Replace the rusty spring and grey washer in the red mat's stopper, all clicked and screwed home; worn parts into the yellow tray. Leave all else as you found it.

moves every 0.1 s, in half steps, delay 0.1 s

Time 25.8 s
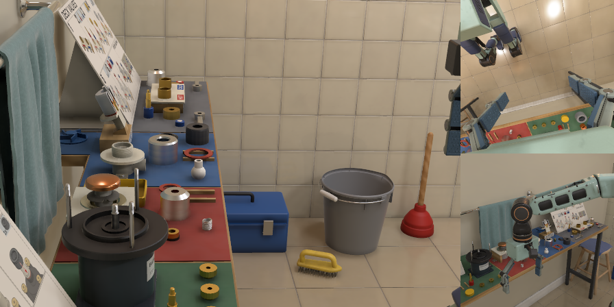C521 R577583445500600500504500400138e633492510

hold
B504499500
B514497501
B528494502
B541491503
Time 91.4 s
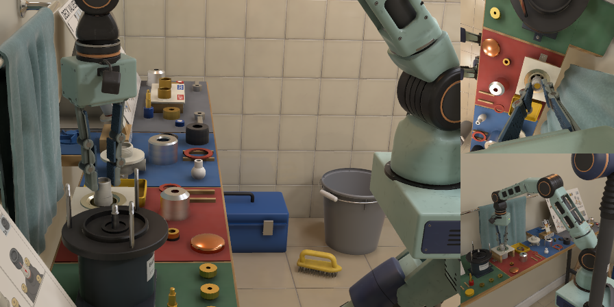C521 R455608499500600500417500444024e538511513

hold
hold
R498510501
R498520501
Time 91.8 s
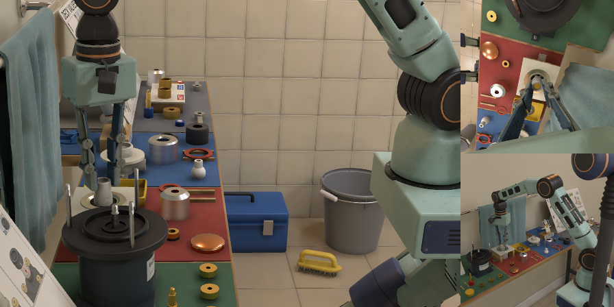C521 R455608499500600500416500445024e538511513

R498528501
R498534501
R498536501
hold
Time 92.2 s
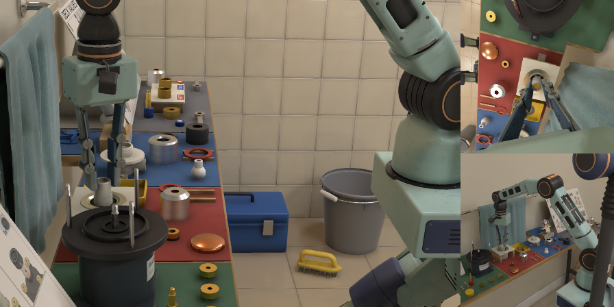C521 R455608499499600500416499446024e538511513

hold
R498524501
R498514501
R498504501
R498496501
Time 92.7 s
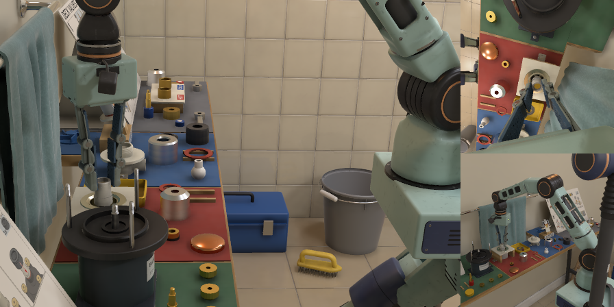C521 R455608499499600500416499446024e538511513

R498494501
hold
hold
R498494501500502500521
hold
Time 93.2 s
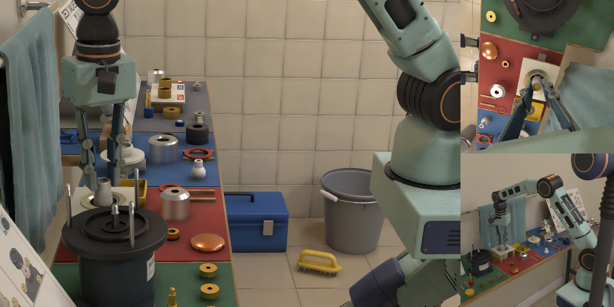C521 R455608499500600500416499446025e538511513

hold
R502502499
hold
hold
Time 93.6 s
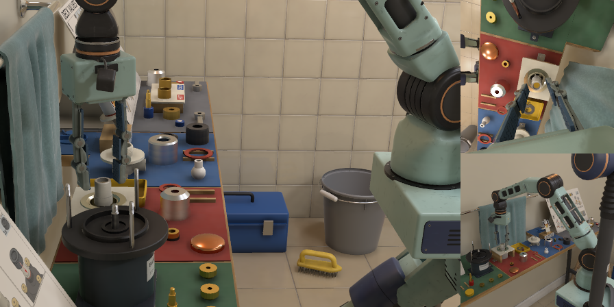C521 R455607499499600500416499446045e538511513

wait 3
R500506500
R500510500500500500460
R500508500500500500460
R500502500500500500460
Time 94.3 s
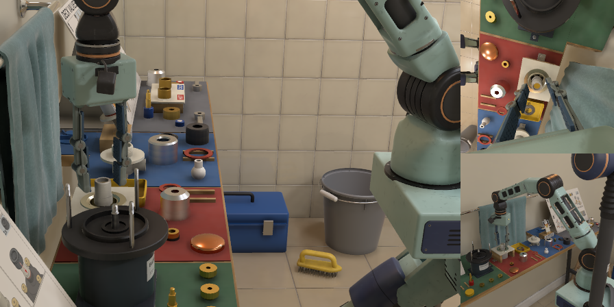C521 R455608499500600500416500446040e538511513

R500500500500500500465
hold
hold
hold
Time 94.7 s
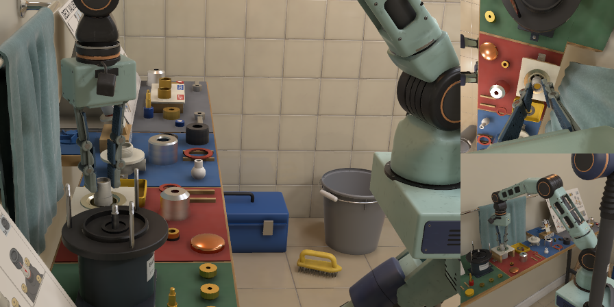C521 R455609499500600500416500446024e538511513

hold
R500508500
R498516501
R498522501
R498528501
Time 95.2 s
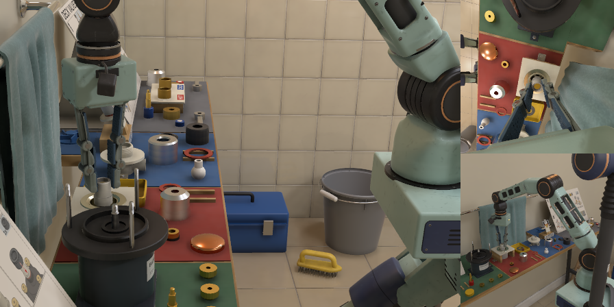C521 R455609499499600500416499446024e537511513

R498530501
hold
hold
R498520501
R498510501
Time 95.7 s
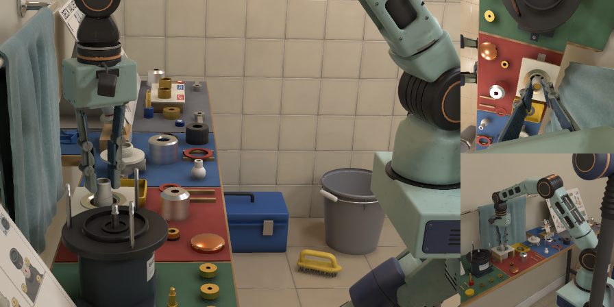C521 R455609499499600499416499446024e537511513

R498502501
R498496501
hold
R498494501
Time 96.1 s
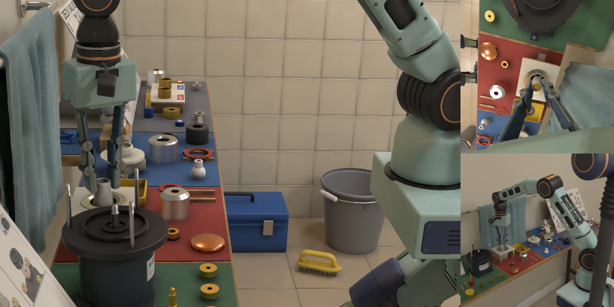C521 R455609499499600500416499446024e538511513

hold
hold
R498494501502500499521
hold
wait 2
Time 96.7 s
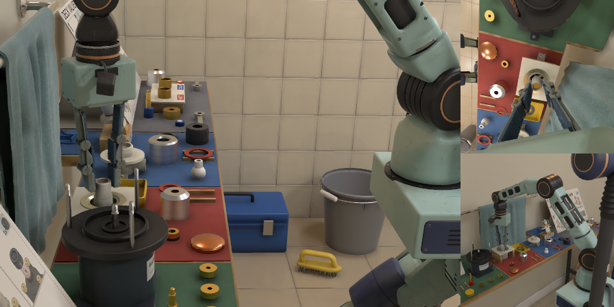C521 R454608499499600500416500446045e538511513

hold
hold
hold
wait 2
R495498509500498500510
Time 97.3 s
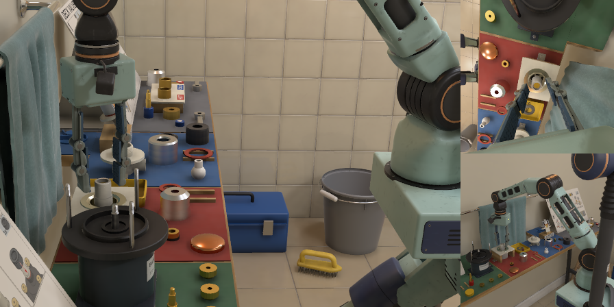C521 R455608499500600500416500446045e538511513

R489496520501496502500
R486494530503494501500
R487492536503494503500
R490492543503490503500
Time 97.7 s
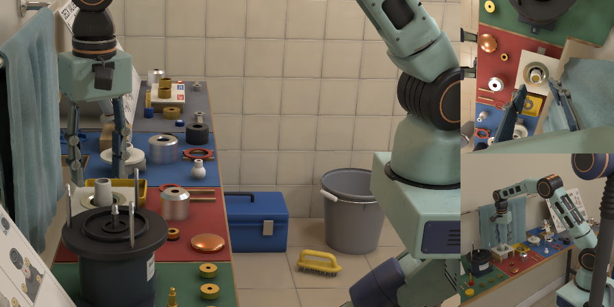C521 R452607505499600502418500443055e537511514

R495490550506488504500
R500490558506486504500
R505492565506482504500
R508492572507480506500
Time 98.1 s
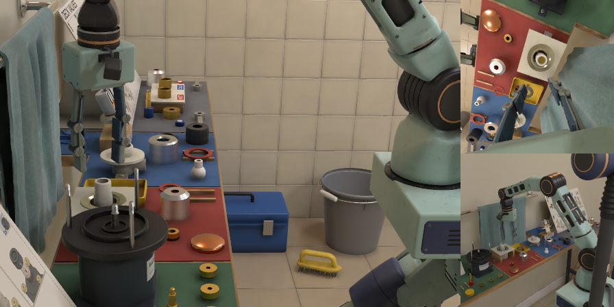C521 R452605519495600506426500433055e539509519

R514492574507478506500
R514492574505478507500
R514494581505478507500
R515494578507480506500
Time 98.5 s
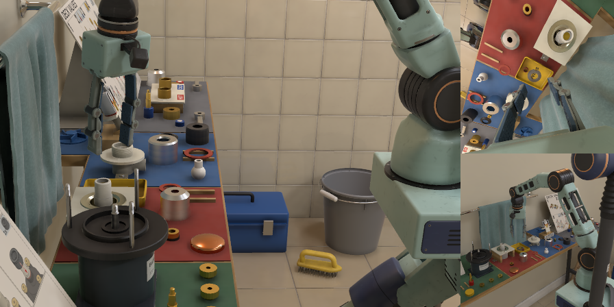C521 R455603534489599508437499423055e545504525

R516494576507480506500
R515494578505478507500
R515494578504478505500
R515494578505480507500
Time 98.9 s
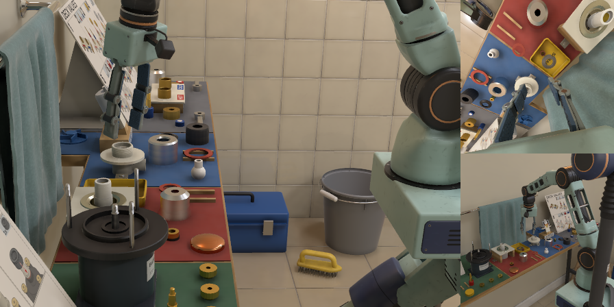C521 R458602551483598509450500413055e551500531

R516494576505480507500
R516492576503478507500
R516494576503478507500
R519496581503478507500
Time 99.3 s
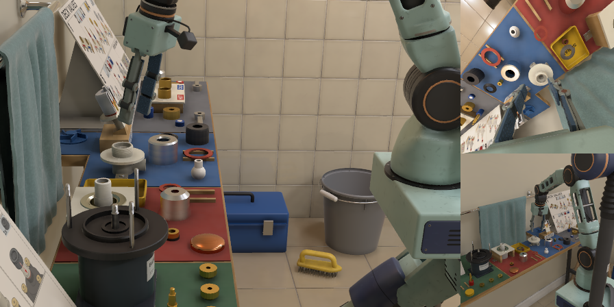C521 R462601568476597509465500406055e556498537

R516498580503478507500
R515500578503478507500
R515502578503478507500
R513506579501478508500
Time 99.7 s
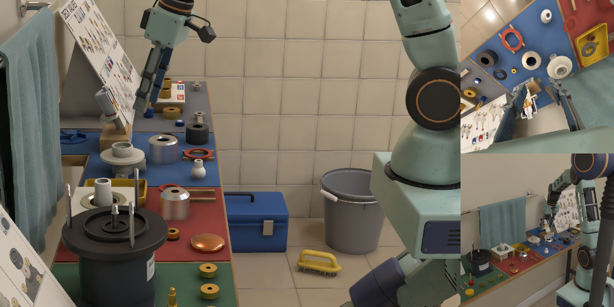C521 R466601587469595505483500401055e558498544

R513512579501478508500
R513522577501478508500
R509532570501480508500
R509546563501482508500
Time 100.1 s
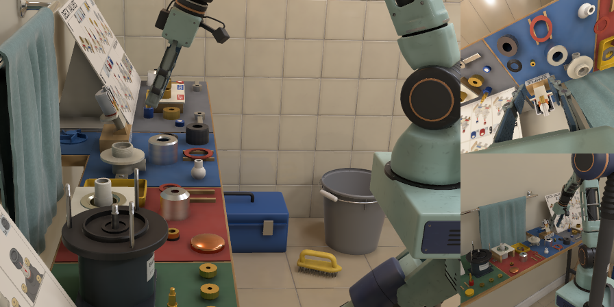C521 R468605602463593500498500400055e557501555

R508556555501482508500
R508558540500486506500
R505550528500490504500
R505540517502492504500
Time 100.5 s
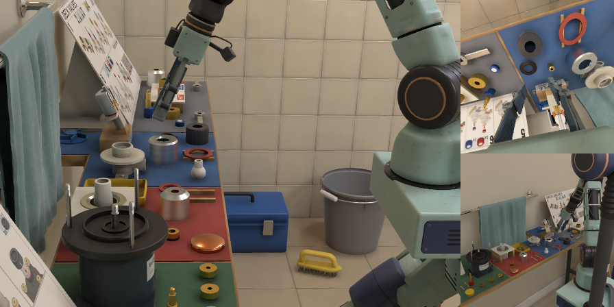C521 R469617611459591496509499400055e554506565

R503530512502494504500
R502516504
hold
hold
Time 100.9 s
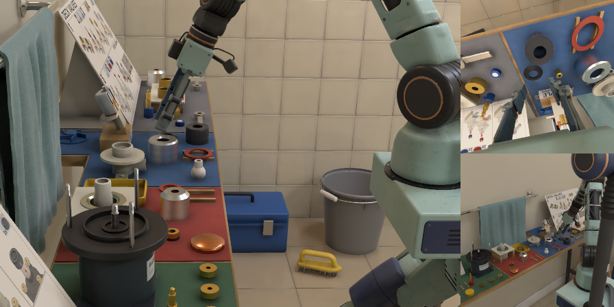C521 R470621613458591495511500401055e554508569

hold
hold
R504508505
R506518508
R505524507
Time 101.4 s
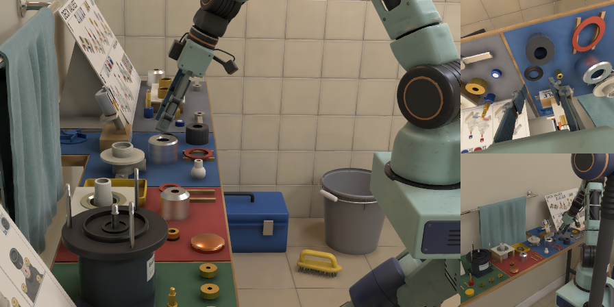C521 R470623614458591495511500401055e554508570

R501526502
R501524502
R501520502
R500512500
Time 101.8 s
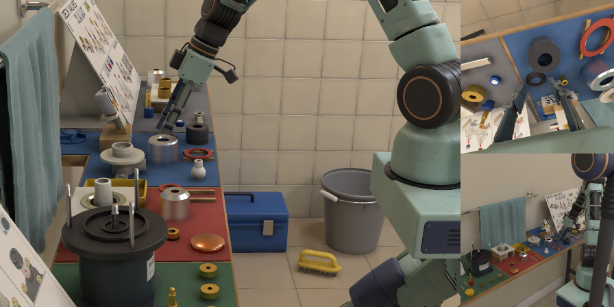C521 R470627614458590495511500401055e553510572

hold
hold
R499508498499500498490
R499508498499500498490
R501508497500500500490
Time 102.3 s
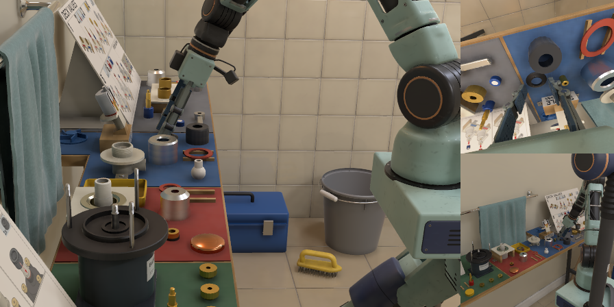C521 R470627614458591496511500401048e553510572

R501510497500500500490
hold
hold
hold
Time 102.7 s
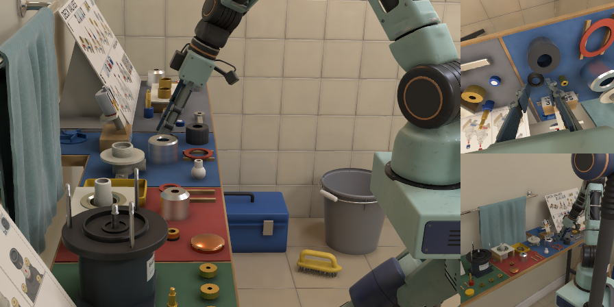C521 R470627614457590496511500401039e553510572

hold
hold
hold
R500506500
R500504500
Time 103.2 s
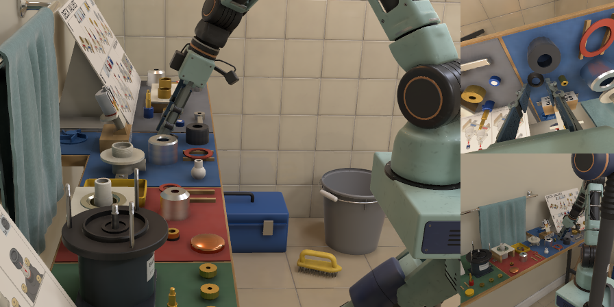C521 R470627614458590496511500401039e553510572

R501502502
R501500502
hold
R500500500
R500498500
R500496500
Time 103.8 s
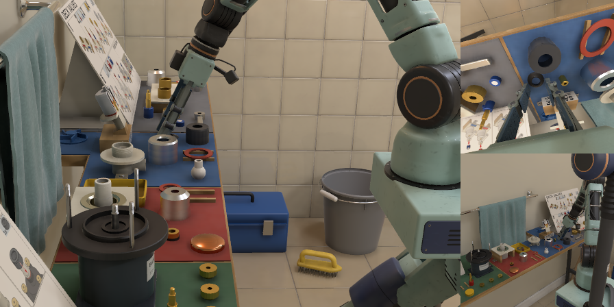C521 R471627614458591496511500401039e553510571

R500492500
R500490500
R500488500
R500486500
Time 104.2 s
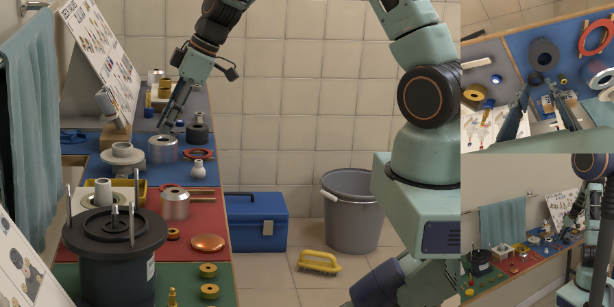C521 R471625614458591496511500401039e553509571

hold
R498498501
hold
R500500500
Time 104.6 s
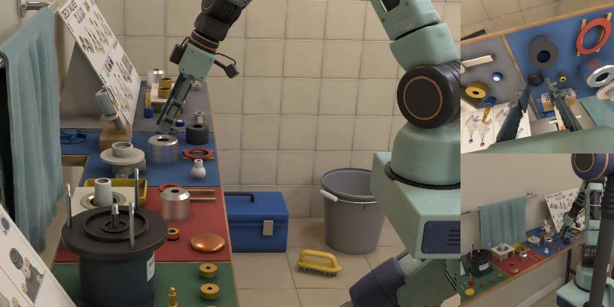C521 R470624614458591496511500401039e554509570

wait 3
R498490496500498500500
R499478492500496500500
R498464486500494500500
R500456478499492498500
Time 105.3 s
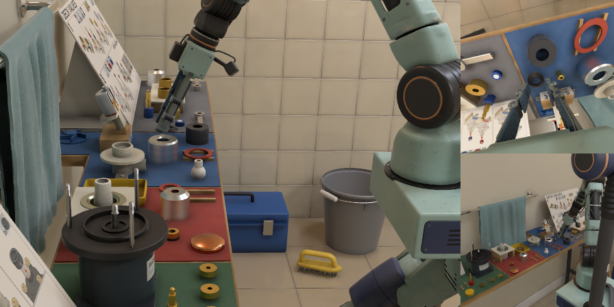C521 R470619612458591495514500401039e555507568

R505456465500492500500
R511460452500492500500
R516466439498492501500
R519478436498492501500
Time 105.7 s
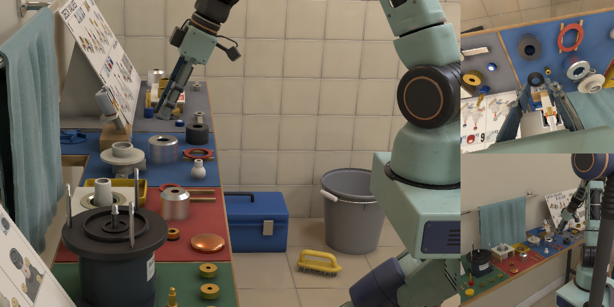C521 R472611602458591492519500402039e560502561

R520486438500494500500
R521488435499496498500
R523492434499496498500
R524494434499496498500
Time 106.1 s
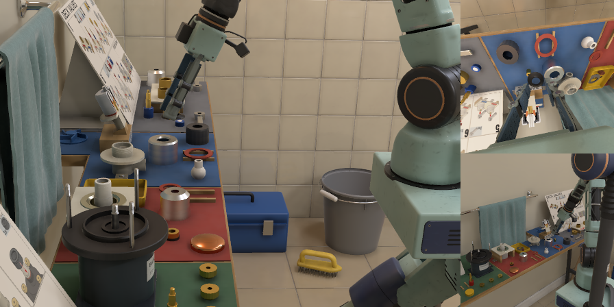C521 R476608590459591491522500403039e567497553

R525496431500496500500
R525496429500494500500
R525498431
R525498431497496499500
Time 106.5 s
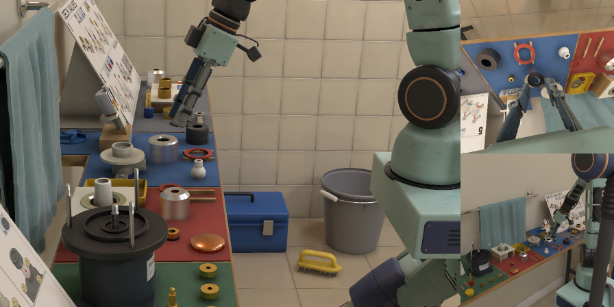C521 R482607575459591490526501403039e574493544

R525498431497496499500
R525500431499496498500
R524502432500494500500
R524504432
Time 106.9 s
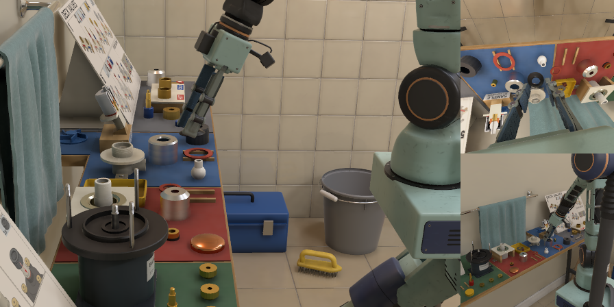C521 R487607560459591489528501404039e581491537

R521510431499494498500
R515518433499494498500
R511532437497494499500
R507544445498494501500
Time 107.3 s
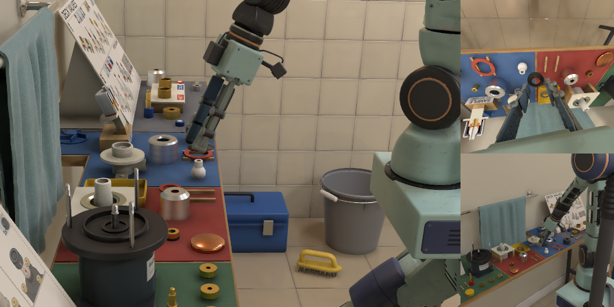C521 R491610545460591487532500405039e584491533

R505552459500494500500
R502552469500494500500
R500540480
R501530487500498500500
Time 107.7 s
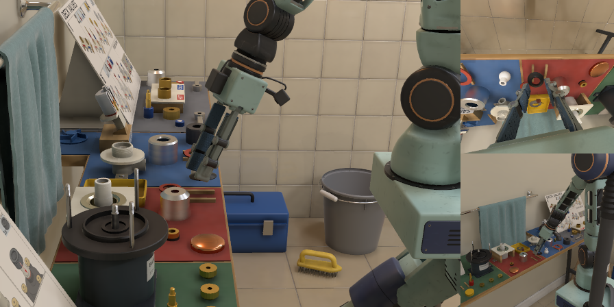C521 R492621536461591485536500407039e577492537

R501520493
R501514497
R501510502
R500510500
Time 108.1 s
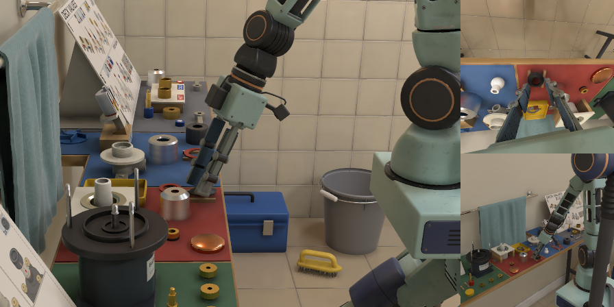C521 R492625535461591485536500407039e574493538

hold
R500504500
hold
hold
R500504500500500500517
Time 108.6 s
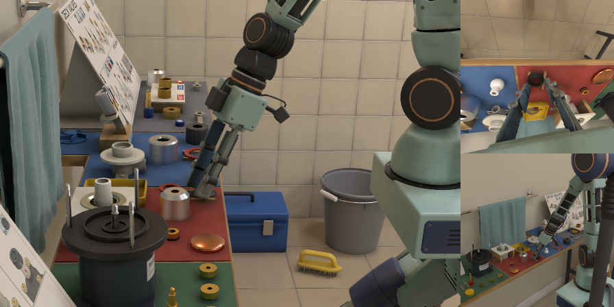C521 R492625535460591485536500407039e573493539

hold
hold
hold
hold
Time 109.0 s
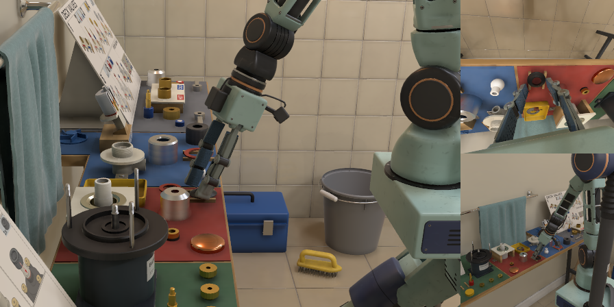C521 R492626535461591484536500407056e573493539

hold
hold
hold
R499490498504498490503
R501482497508494477500
